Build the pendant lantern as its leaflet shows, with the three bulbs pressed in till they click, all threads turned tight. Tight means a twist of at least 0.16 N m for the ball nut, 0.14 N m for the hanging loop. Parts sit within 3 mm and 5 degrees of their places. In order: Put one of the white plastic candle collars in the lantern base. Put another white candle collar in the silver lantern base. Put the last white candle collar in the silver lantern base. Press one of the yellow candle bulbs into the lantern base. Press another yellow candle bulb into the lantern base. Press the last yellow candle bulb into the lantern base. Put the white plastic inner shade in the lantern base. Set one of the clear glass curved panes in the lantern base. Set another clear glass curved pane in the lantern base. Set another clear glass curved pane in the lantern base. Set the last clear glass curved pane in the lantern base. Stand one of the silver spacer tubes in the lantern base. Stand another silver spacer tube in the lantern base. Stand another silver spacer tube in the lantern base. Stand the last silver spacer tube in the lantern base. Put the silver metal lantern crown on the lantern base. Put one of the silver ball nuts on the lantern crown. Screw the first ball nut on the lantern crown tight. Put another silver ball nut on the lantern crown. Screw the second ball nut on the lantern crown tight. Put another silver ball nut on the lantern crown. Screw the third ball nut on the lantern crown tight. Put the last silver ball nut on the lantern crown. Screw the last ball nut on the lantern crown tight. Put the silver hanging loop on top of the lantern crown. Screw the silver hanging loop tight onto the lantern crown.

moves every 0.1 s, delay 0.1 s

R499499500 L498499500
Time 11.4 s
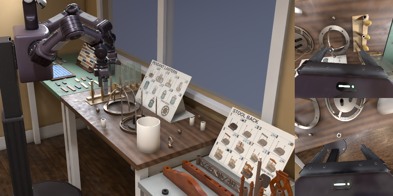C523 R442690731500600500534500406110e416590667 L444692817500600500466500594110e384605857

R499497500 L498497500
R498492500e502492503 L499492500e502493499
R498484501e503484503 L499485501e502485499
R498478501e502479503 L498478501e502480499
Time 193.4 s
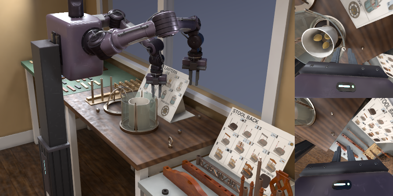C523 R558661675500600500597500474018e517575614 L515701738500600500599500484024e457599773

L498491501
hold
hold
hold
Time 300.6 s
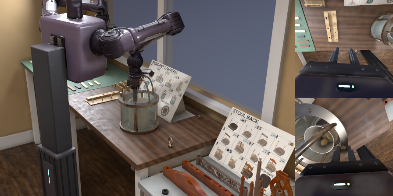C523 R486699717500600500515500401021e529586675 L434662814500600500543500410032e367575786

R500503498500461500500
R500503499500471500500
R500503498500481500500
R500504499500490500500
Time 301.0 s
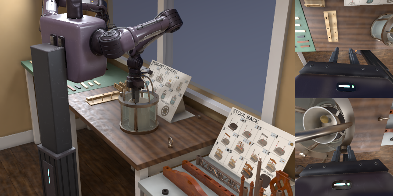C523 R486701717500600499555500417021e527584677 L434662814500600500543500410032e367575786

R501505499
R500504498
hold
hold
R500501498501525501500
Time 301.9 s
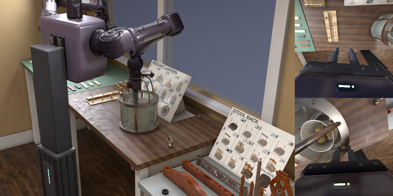C523 R486702717500600500495499400021e530590675 L434662814500600500543500410032e367575786

R500501499501559500500
R500501499500559500500
R500501499500560500500e504513495
R500501499501560500500
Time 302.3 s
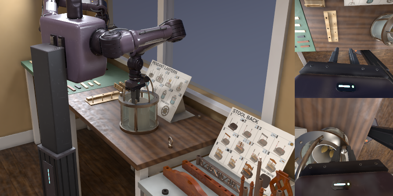C523 R486702717500600500426500433021e532595673 L434662814500600500543500410032e367575786

R500501499500559500500
R500501499500559500500
R500501499500559500500e501511498
R500501499500559500500
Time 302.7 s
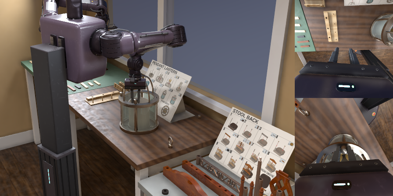C523 R486702717500600500401500516021e533601670 L434662814500600500543500410032e367575786

R500501499500560499500
R500501499500560499500
R500501499500559500500e500504500
R500501499500559500500e498497504
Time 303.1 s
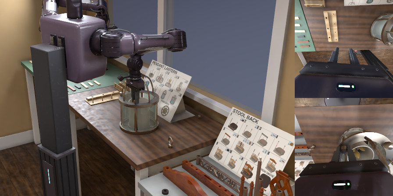C523 R486702717500600500461500592021e534606669 L435662814500600500543500410032e367575786

R500501499500560500500
R500501499500559500500e500503500
R500501499500559500500e499497503
R500501499500559500500
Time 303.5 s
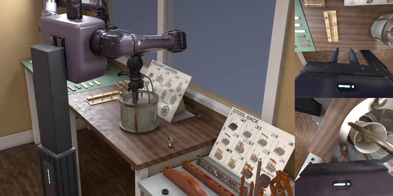C523 R486702717500600500548500588021e534605669 L435661814500600500543500410032e367575786

R500501499500559500500e499499502
R500501499500560500500
R500501499500557500510e500506499
R500501499500546500508
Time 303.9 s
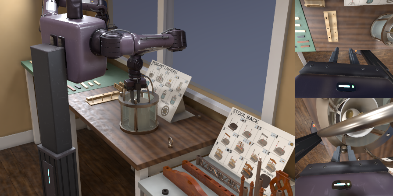C523 R486702717500600499596500528021e534606669 L434661814500600500543500410032e367575786

R500501499500532500500
R500501499500508500500
R500500498500484500500
R499499498500463500500
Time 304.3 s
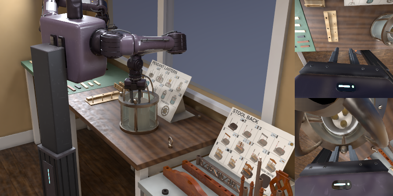C523 R486703717500600499599500484029e534608668 L435662814500600500543500410032e367575786

R499499498500449500500e499489504 Le505500501
R500499498500445500500
R500500499500444501500
R500500498500444501500e499488503
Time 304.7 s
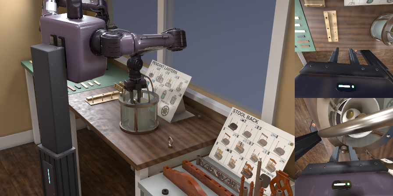C523 R486703717501600499586500550029e533604670 L434661814500600500543500410032e367575786

R500499499501444500500
R500499499501443500500
R500499498500443500500e497488505
R500499498500444500500
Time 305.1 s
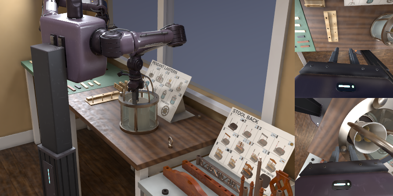C523 R486703717500600500506500600029e532598672 L434662814500600500543500410032e367575786

R500499498500444500500e496487506
R500500499500444500500
R500500499501444500500
R500499498501444501500e495486504
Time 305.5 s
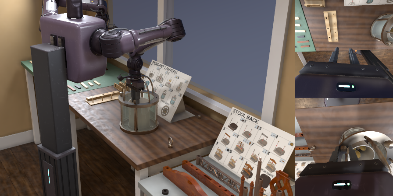C523 R486703717500600500436501577029e531594674 L434661814500600500543500410032e367575786

R500499498500444500500
R500499498500443500500e495492505
R500499498500443500500e499498501
R500499499500444500500e501501500
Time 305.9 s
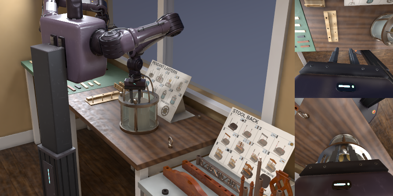C523 R486703717500600500400500500029e529588676 L434662814500600500543500410032e367575786

R500500499500444500500e501502500
R500500499500444501500
R500499498500444501500e500500500
R500499498501443500500
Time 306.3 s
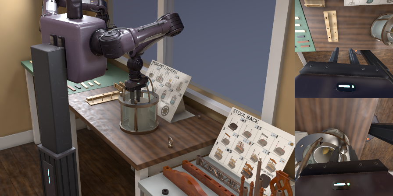C523 R486703717500600500435500424029e529588676 L435662814500600500543500410032e367575786

R500500498501443500500e500503500
R500500499500444500500
R500499498500447500483
R500499498500457500500
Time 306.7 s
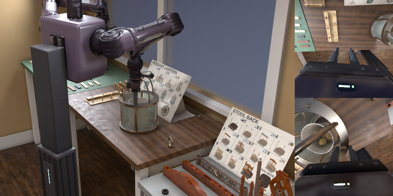C523 R486703717500600500517500401029e529587676 L434662814500600500543500410032e367575786

R500499499500473500500
R500500499500498500500
R500499499500521500500
R500499499500540500500
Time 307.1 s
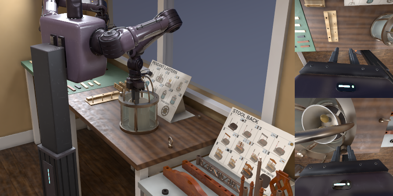C523 R486702717500600499549500413022e528586677 L434662814500600500543500410032e367575786

R500499499500553500500
R500499499500557500500
R500499499500558500500
R500499499500558499500
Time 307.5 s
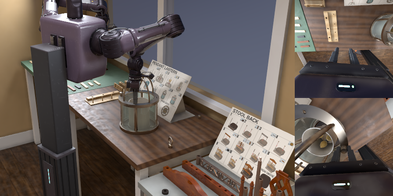C523 R486703717499600500482500402022e530591675 L435662814500600500543500410032e367575786

R500499499500558499500e503512497
R500499499500558500500
R500499499501558500500
R500499499501558500500
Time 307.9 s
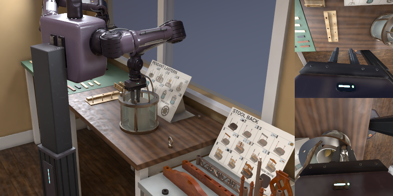C523 R486703717500600500407500462022e533598672 L434662814500600500543500410032e367575786

R500500499500558500500e502510497 Le504501501
R500500499500558500500
R500500499500558500500
R500500499500559500500
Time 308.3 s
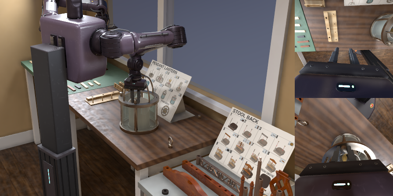C523 R486703717500600500408500538022e533602670 L434661814500600500543500410032e367575786

R500500499500558500500e500511498
R500500499500558500500e500503500
R500500499500558500500e500498501
R500500499500558500500
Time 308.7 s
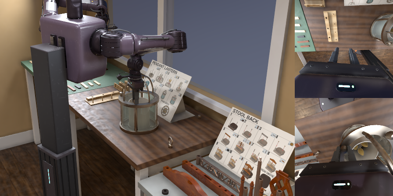C523 R486703717500600500473500596022e534606669 L435661814500600500543500410032e367575786

R500500499500558500500e498499503
R500500499500558500500e498496504
R500500499500558500500
R500500499500558500500e499499502
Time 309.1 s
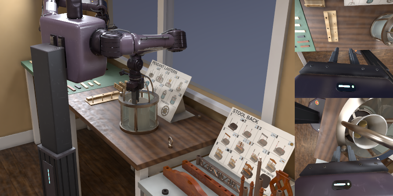C523 R486703717500600500558500582022e534606669 L434661814500600500543500410032e367575786

R500500499500558500510
R500500499500558500508e500506499
R500500499500554500500
R500500499500534500500
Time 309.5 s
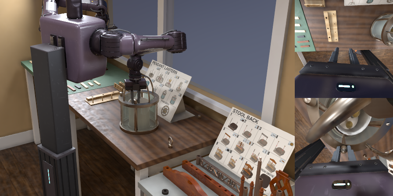C523 R486703717500600500600500506022e534607668 L434662814500600500543500410032e367575786

hold
hold
R499499498
hold
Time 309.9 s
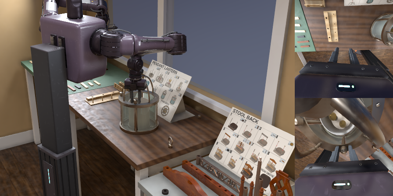C523 R486703717500600500597500476030e534609668 L435662814500600500543500410032e367575786

hold
hold
R500500499500475500500e500492503
R500500499500451500500
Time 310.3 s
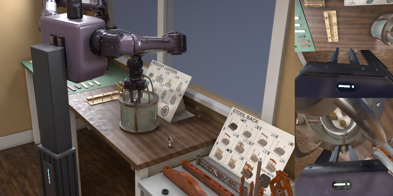C523 R486703717500600500598500482030e534609668 L434662814500600500543500410032e367575786

R500499498500443500500
R499499498500442500500
R500499498500442500500e498488506
R500500498500442500500
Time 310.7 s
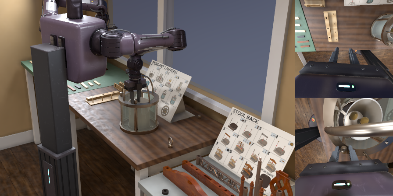C523 R486703717500600500569500572030e533603670 L434661814500600500543500410032e367575786

R500500499500442500500e498486505
R500499499500442500500
R500499499500442500500
R500500498500442500500e498488503
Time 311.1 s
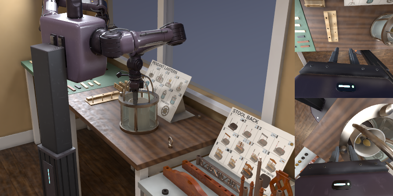C523 R486703717501600500487500599030e532598673 L434662814500600500543500410032e367575786

R500499498500442501500
R500499498500442500500e496486505
R500499498501442500500
R500499499500442500500e495486506
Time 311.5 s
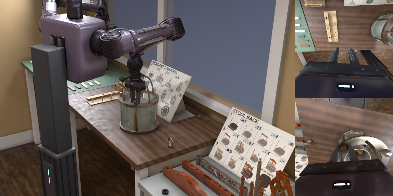C523 R486703717500600500415500552030e530592675 L434661814500600500543500410032e367576786

R500500499500442500500
R500500499500442500500e498496503
R500499498500442500500
R500499498500442501500e501502498
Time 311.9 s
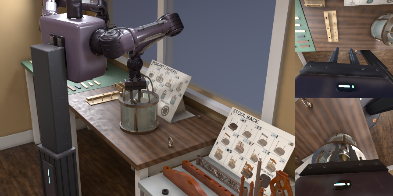C523 R486703717500600500403500476030e529588676 L434662814500600500543499410032e367575786

R500500498500442501500
R500500498500442500500e501503500
R499499499501442500500
R499500499500442500500e501502500
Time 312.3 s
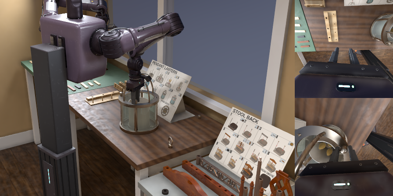C523 R486703717500600500468500405030e529588676 L435661814500600500543500410032e367575786

R500499499500442500500
R500500498500444500482
R500499498500454500500
R500499498500469500500
